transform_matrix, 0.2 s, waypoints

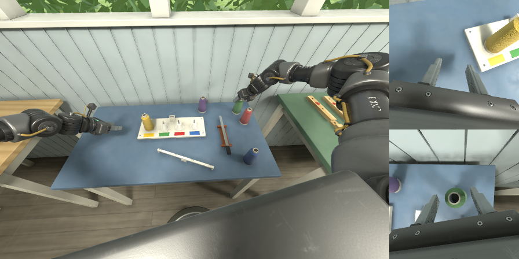R 689 -461 109, 50 3 -87, 7 -100 0, 66. L 665 287 94, 48 -43 -76, -66 -75 0, 50. Base. Head -14 52. Camera 123 -19 637, 60 -15 -79, -25 -97 0
right matrix: 0.863 0.065 0.500 0.689 0.056 -0.998 0.033 -0.461 0.501 -0.001 -0.865 0.109; gripper: 0.066
left matrix: 0.571 -0.664 0.483 0.665 -0.503 -0.748 -0.433 0.287 0.648 0.004 -0.761 0.094; gripper: 0.050
base: 0.000 0.000 0.000
head: -0.249 0.905

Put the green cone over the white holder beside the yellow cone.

right matrix: 0.864 0.065 0.500 0.689 0.056 -0.998 0.033 -0.461 0.501 -0.001 -0.865 0.087; gripper: 0.033
left matrix: 0.571 -0.663 0.484 0.665 -0.504 -0.749 -0.431 0.287 0.648 0.003 -0.761 0.094
base: 0.000 0.000 -0.001
